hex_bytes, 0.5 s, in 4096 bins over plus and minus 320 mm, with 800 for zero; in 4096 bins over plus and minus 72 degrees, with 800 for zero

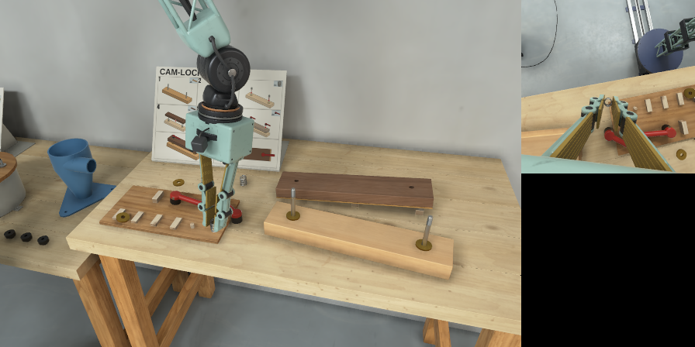R -128 580 711, -14 98 -14, -83 -4 56, 19. Camera 1490, -2 55 84, 100 4 0

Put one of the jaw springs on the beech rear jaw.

6BC4F76C389A7C1490F01
